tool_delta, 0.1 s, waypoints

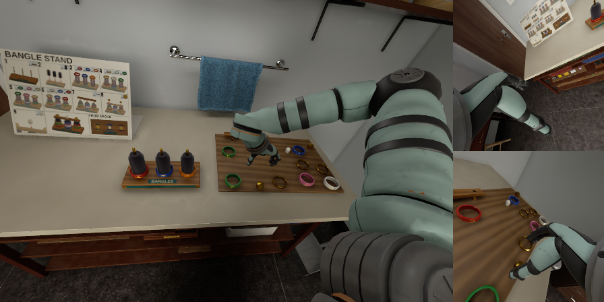R 177 412 424, -2 99 15, 98 -1 19, 68, tips 13 -1 105, 17 80 105, 3 80 105. L -454 215 -146, 0 100 0, 59 0 -81, 81, tips 13 10 103, 18 -89 104, 3 -90 105. Base. Head -37 31. Camera 521, 9 66 74, 99 -14 0

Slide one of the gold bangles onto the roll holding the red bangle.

R494526513499497498499t500500500i500500500m500499500 L500500500500500500500 B500500500 E500500
